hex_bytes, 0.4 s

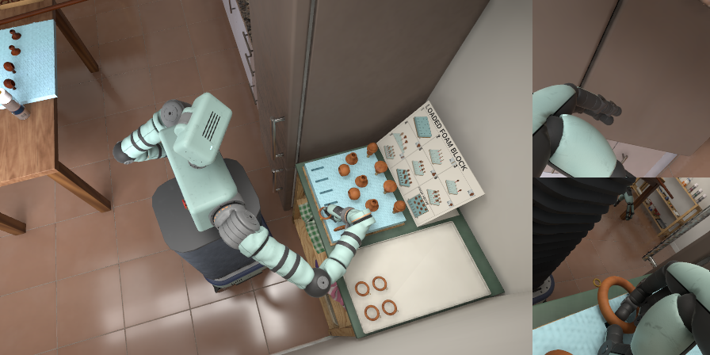R 217 1336 438, -7 100 4, -68 -8 72, 1, tips 15 28 91, 16 46 92, 5 37 57. L -352 1524 873, 3 94 33, -92 16 -36, 81, tips 13 10 103, 18 -89 104, 3 -90 105. Base. Camera 2216, -3 91 42, 100 3 0

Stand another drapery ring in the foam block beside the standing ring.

800800800800800800ECB7FB7C58037FF834803800800800800800800800800800000800800800800800800800800800800800800
